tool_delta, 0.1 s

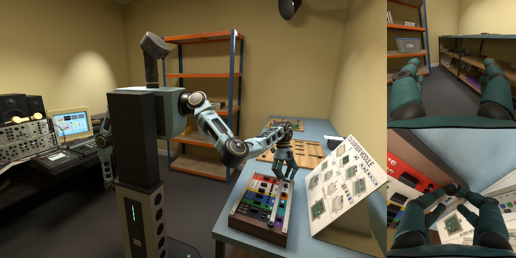R 413 473 803, 6 97 -25, 97 0 24, 23, tips 18 -19 131, 19 20 131, -19 19 131, -19 -19 131. L -365 669 1218, 85 -10 51, 51 -4 -86, 112, tips 19 66 131, 19 -66 131, -19 -66 131, -19 66 131. Base. Camera 1401, -1 28 96, 100 2 0

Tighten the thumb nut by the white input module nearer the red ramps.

R500500500500500500489t500506499i500495500m500496500r500504500 L500500500 B500500500
